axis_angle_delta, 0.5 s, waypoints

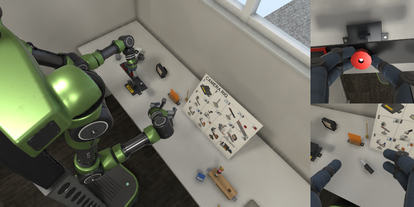R 473 -221 1088, 75 14 -64, 18 -98 0, 69, tips 0 -44 146, 12 42 147, -12 42 147. L 612 142 951, 4 6 -100, -45 -89 -7, 23, tips 0 20 145, 12 -20 146, -12 -20 146. Base. Camera -44 -564 2124, 41 33 -85, 62 -78 0

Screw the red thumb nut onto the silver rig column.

right position: 0.0 0.0 0.0; gripper: 7.0; thumb: 0.0 0.0 -0.1; index: 0.0 0.0 0.0; middle: 0.0 0.0 0.0
left position: -0.4 0.1 -0.3; rotation: 0.00 0.01 -1.00 68.4; gripper: 0.8; thumb: 0.0 -1.9 -0.7; index: 0.0 1.6 -0.5; middle: 0.0 1.7 -0.6
base: 0.0 0.0 0.0
